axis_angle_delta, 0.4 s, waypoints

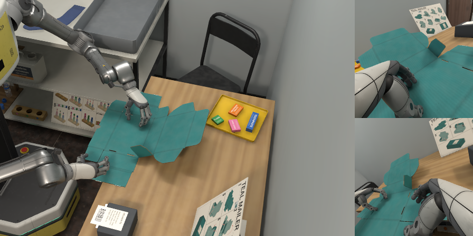R 537 -155 818, -4 89 -45, 100 0 -9, 66, tips 12 10 134, 25 92 135, 7 92 135, -11 93 131. L 619 116 782, -5 -34 -94, -95 32 -7, 56, tips 13 -15 133, 25 -87 135, 7 -87 135, -11 -87 131. Base. Camera 1024 -1110 2137, -12 69 -72, 97 22 5

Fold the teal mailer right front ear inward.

right position: -7.3 -1.3 -3.9; rotation: 0.55 -0.82 -0.15 5.9; thumb: 0.0 0.0 0.0; index: 0.0 0.0 0.0; middle: 0.0 -0.1 0.0; ring: 0.0 0.0 0.0
left position: 0.0 0.0 -0.9; rotation: -0.58 -0.70 -0.41 0.2; gripper: 4.1; thumb: 0.1 -0.5 0.1; index: 0.0 -0.1 0.0; middle: 0.0 -0.1 0.0; ring: 0.0 0.1 0.0
base: 0.0 0.0 0.0
